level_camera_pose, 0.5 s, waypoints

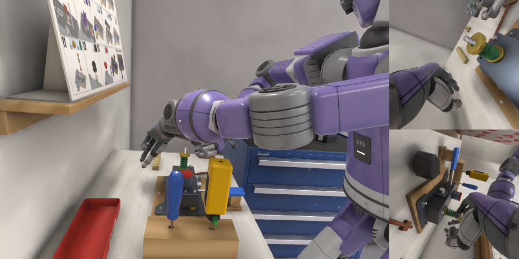R 22 293 778, -92 37 -8, 8 -1 -100, 13, tips 18 27 106, 17 67 108, 7 43 74, -10 40 66. L -127 305 696, -49 87 -8, 17 0 -99, 20, tips 15 -29 125, 24 -64 126, 6 -64 125, -10 -40 66. Base. Camera 403, 2 26 96, 100 -9 0
R506573444408537492508499400013t500500500i500500500m500500500r500500500 L468576424451587492517500401020t500500500i500500500m500500500r500500500 B500500500

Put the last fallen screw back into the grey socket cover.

R508574450430567522465494406013r500500499 L468576424451587492517500401019
